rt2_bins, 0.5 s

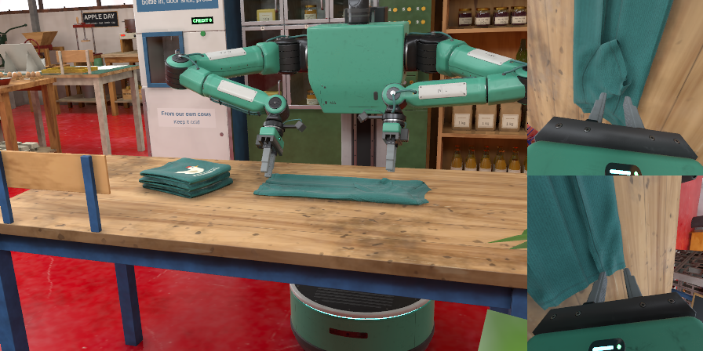R 528 -196 58, 61 0 -79, 79 0 61, 31. L 449 159 64, 39 -1 -92, -92 1 -39, 32. Base. Camera 2070 340 532, -90 -32 -29, -32 95 -5

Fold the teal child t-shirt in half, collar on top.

0 115 128 151 128 161 128 182 117 128 148 129 161 128 180 128 128 128
